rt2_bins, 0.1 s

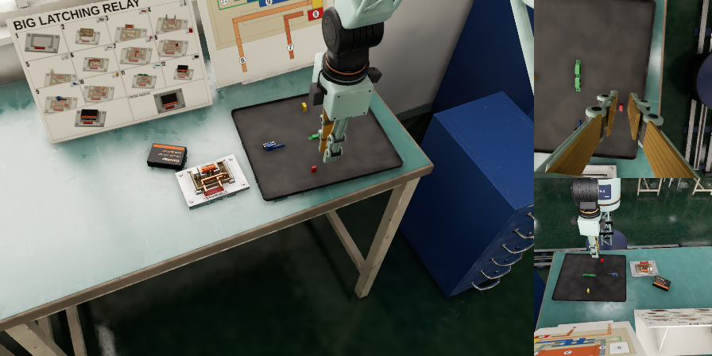R 756 -41 82, 0 0 -100, -99 13 0, 21. Camera 134 393 975, 54 -24 -81, -38 -92 2

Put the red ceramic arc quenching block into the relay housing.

0 129 131 124 128 128 132 225
